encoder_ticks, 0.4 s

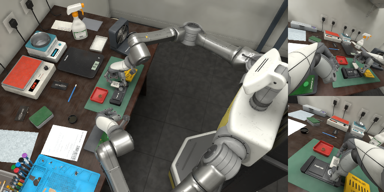R joints 74 33 -51 86 -123 71 -123, 676 65 48, -4 28 -96, 98 21 2, 22, tips 15 23 122, 17 75 124, 7 48 69, -11 46 61. L joints 22 53 6 119 -113 67 -111, 581 228 116, 24 -78 -57, -96 -29 0, 0, tips 23 -48 87, 19 -52 135, 6 -47 80, -11 -44 71. Torso joints 478. Camera 191 632 1109, 26 -46 -85, -86 -51 1
2890,2419,1466,3026,653,2854,645,22,15,23,122,17,75,124,7,48,69,-11,46,61,2293,2653,2115,3401,761,2806,788,0,23,-48,87,19,-52,135,6,-47,80,-11,-44,71,478

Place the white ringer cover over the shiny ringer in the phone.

2863,2438,1461,3094,641,2860,685,8,16,30,121,19,68,121,7,49,68,-11,47,60,2293,2654,2115,3401,761,2806,788,0,23,-48,87,18,-52,134,6,-47,80,-11,-44,72,478
